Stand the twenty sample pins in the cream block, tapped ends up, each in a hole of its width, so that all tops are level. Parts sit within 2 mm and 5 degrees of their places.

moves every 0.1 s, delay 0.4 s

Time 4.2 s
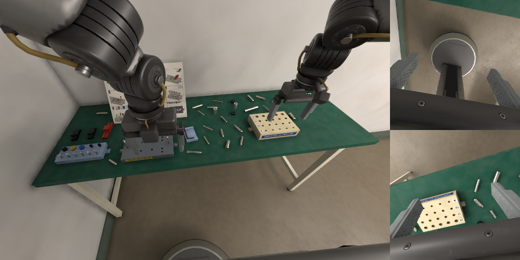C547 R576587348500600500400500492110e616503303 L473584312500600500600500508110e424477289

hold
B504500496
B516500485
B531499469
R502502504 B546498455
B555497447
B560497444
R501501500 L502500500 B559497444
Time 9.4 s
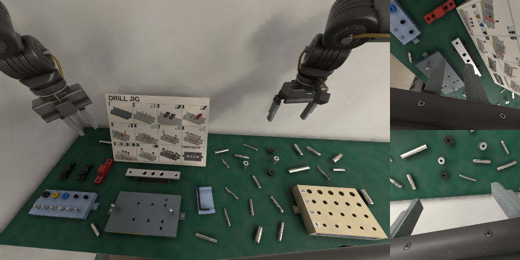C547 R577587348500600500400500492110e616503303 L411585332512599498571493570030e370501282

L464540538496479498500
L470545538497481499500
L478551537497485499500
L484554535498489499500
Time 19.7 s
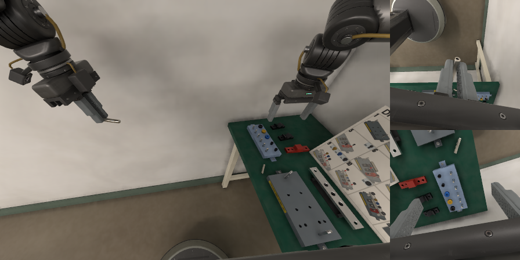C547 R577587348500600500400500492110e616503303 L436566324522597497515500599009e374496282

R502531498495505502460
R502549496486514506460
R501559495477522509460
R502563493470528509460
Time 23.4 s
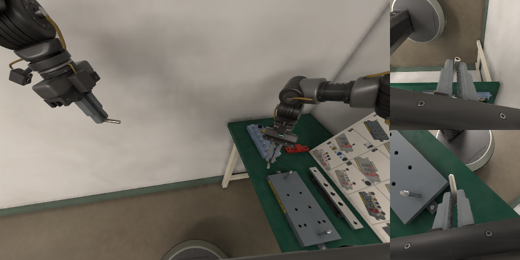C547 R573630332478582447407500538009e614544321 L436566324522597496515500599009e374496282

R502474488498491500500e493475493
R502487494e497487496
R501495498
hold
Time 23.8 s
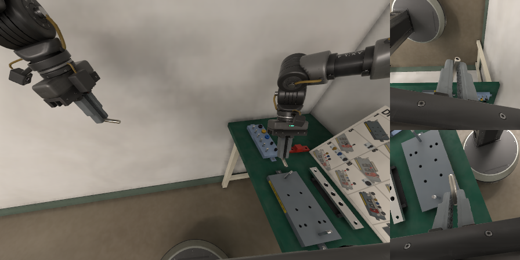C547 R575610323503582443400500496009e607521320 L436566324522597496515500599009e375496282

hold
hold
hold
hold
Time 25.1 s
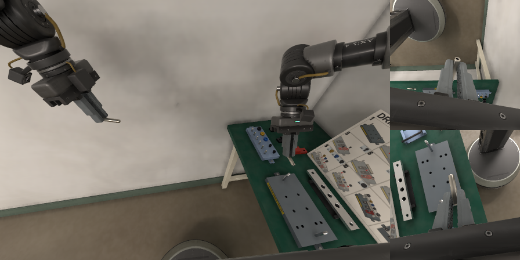C547 R575604321505582443400500492009e604514318 L436566324522597496515500599009e374495281

R500477500e500477500 L500476500e500477500
R500477500e500477500 L500477500e500477500
R500478499e500478500 L500478500e500477500
R500478500e500478500 L500478500e500478500
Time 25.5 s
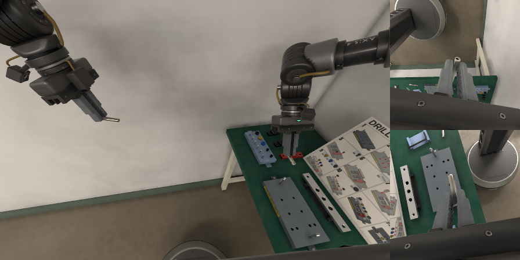C547 R575603321505582443400500492009e604512318 L436565324522597497515500599009e375494281

R500483500e500481501 L500483500e499481501
R500489500e500487502 L500489500e499486502
hold
hold
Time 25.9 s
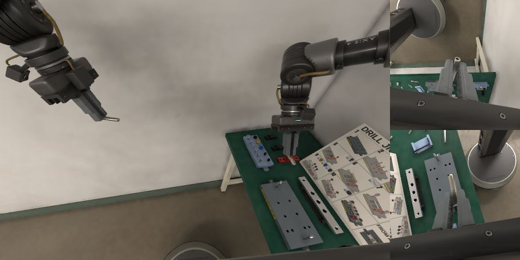C547 R575603321505582443400500492009e604512317 L436564324522597496515500599009e375494281

hold
hold
hold
hold
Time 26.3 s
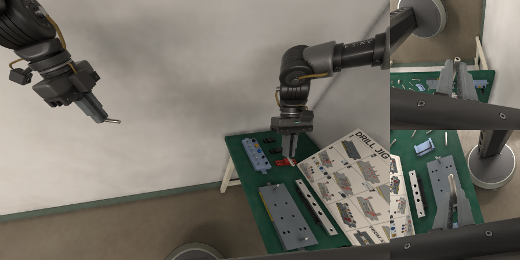C547 R575605321505582443400500492009e604514318 L436566324522597497515500599009e374496282

B497500501
R500500500 B491500502
B483500504
B476500506
B470500508
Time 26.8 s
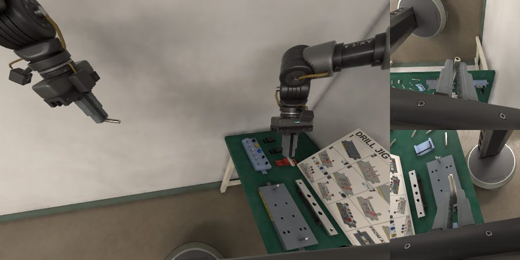C547 R575605321505582443400500492009e604514318 L436566324522597496515500599009e374496282

B463500509
B457499511
B451499512
B447499512
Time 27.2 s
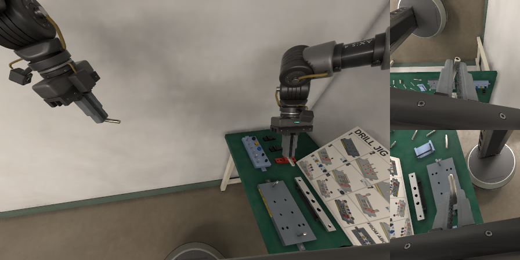C547 R575605321505582442400500492009e604514317 L436566324522597496515501599009e374495280

B442499511
L501499498 B436499513
B432499514
B430499515
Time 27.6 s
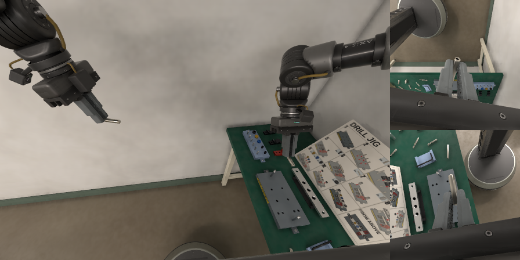C547 R575605321505582442400500492009e604514317 L436566324522597496515500599009e374495281

B428499517
B425499517
B425499517
B424499517
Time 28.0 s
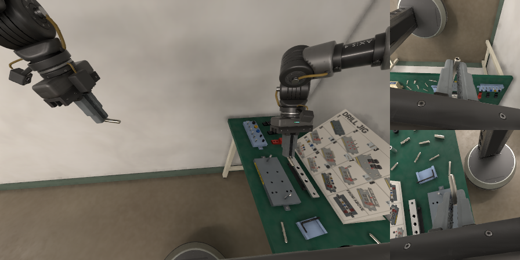C547 R575605321505582442400500492009e604514318 L436566324522597496515500599009e374495281

B424499517
B423499517
B425499517
B427499516
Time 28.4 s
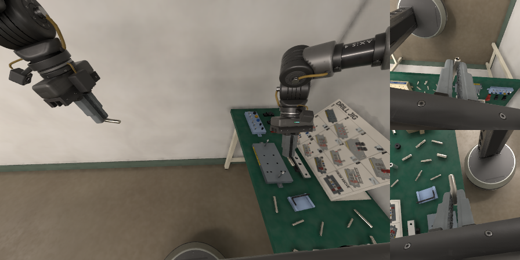C547 R575605321505582443400500492009e605514318 L436566324522597496515500599009e375495281

B429499516
B433499515
B437499514
B440499513
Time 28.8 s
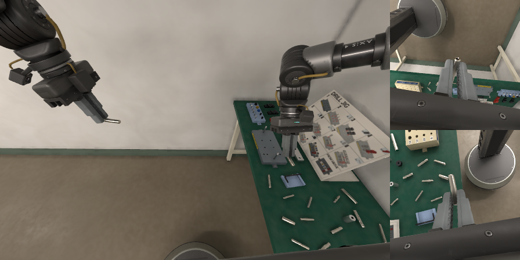C547 R575605321505582443400500492009e605514318 L436566324522597497515500599009e374496282

B446499512
B452499510
B458499508
B463500507
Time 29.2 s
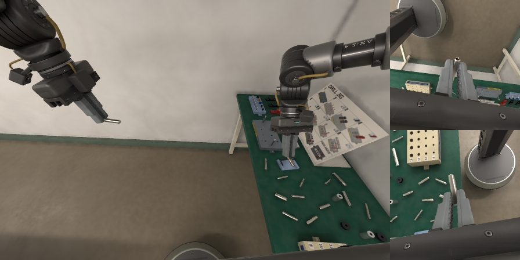C547 R575605321505582443400500492009e605514318 L436566324522597497515500599009e374496282

B469500506
B476500505
B483500505
B490500503
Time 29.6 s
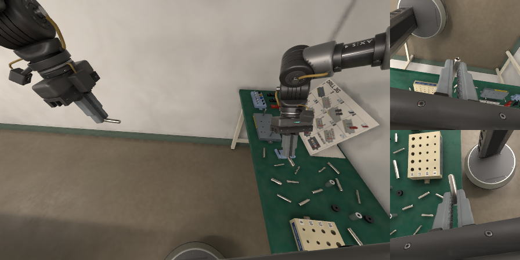C547 R575605321505582443400500492009e604514317 L436566324522597497515500599009e374496280

B497500501
B502500496
B505500488
B506500480
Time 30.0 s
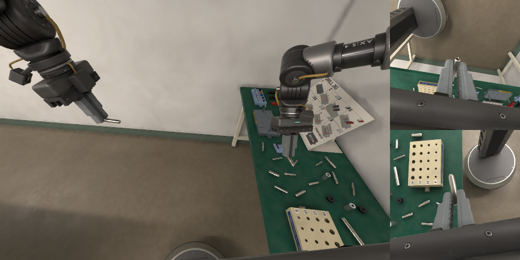C546 R575605321505582443400500492009e604514319 L436566324522597497515500599009e374496282

B509500473
L502499499 B511499466
R501500500 B513499460
B515499453
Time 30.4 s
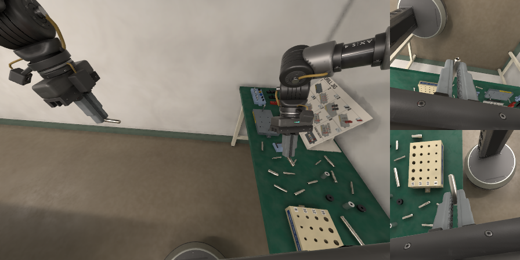C547 R575605321505582443400500492009e605514318 L436566324522597497515500599009e375496281

R501500500 B518499448
L501500501 B520499442
B521499437
B522498432
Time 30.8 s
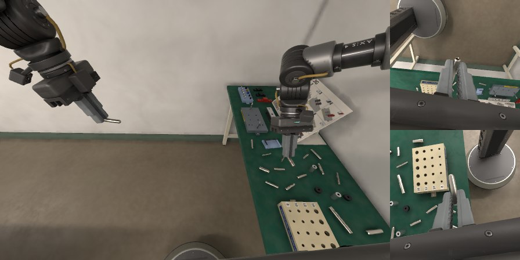C547 R575605321505582443400500492009e605514318 L436566324522597497515500599009e375496282

B524498426
B526498423
B527498421
R501501500 L501500501 B527498418
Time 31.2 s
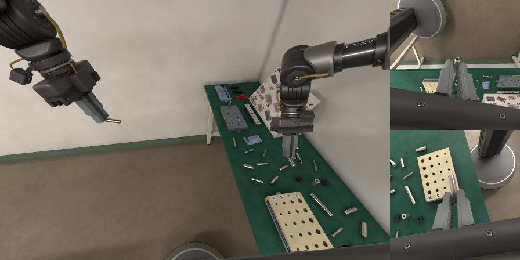C547 R575605321505582443400500492009e605514318 L436566324522597496515500599009e375495282

B528497414
B529497412
B530497412
B530497412
